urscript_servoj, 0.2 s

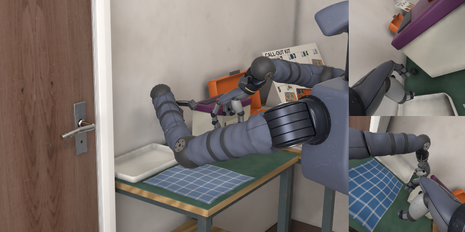R joints 88 13 -76 109 58 -91 68, 469 79 152, -1 -1 -100, 91 41 -1, 60, tips 15 9 124, 23 84 125, 6 84 126, -10 41 66, -21 40 59. L joints 62 16 -33 60 61 -68 -35, 725 106 64, 17 -10 -98, -58 79 -18, 41, tips 15 -19 124, 23 -74 125, 6 -75 125, -10 -40 66, -21 -39 60. Torso joints 580. Base. Camera -884 1220 687, 79 -55 -27, -57 -82 0
servoj([1.5421, 0.2195, -1.3291, 1.9066, 1.0167, -1.5852, 1.1882]) # right
rq_move(96) # right
set_thumb([0.015, 0.009, 0.124]) # right
set_index([0.023, 0.084, 0.125]) # right
set_middle([0.006, 0.084, 0.126]) # right
set_ring([-0.010, 0.041, 0.066]) # right
set_little([-0.021, 0.040, 0.059]) # right
servoj([1.0734, 0.2766, -0.5699, 1.0521, 1.0705, -1.1944, -0.6150]) # left
rq_move(146) # left
set_thumb([0.015, -0.019, 0.124]) # left
set_index([0.023, -0.074, 0.125]) # left
set_middle([0.006, -0.075, 0.125]) # left
set_ring([-0.010, -0.040, 0.066]) # left
set_little([-0.021, -0.039, 0.060]) # left
set_torso([0.580])
set_base([0.000, 0.000, 0.0000])

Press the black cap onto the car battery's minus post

servoj([1.5410, 0.2185, -1.3298, 1.9078, 1.0145, -1.5851, 1.1906]) # right
set_middle([0.006, 0.085, 0.126]) # right
servoj([1.1136, 0.2264, -0.5669, 0.9271, 1.1051, -1.1622, -0.7366]) # left
rq_move(147) # left
set_index([0.023, -0.074, 0.126]) # left
set_little([-0.021, -0.039, 0.059]) # left
set_base([0.000, 0.000, 0.0004])
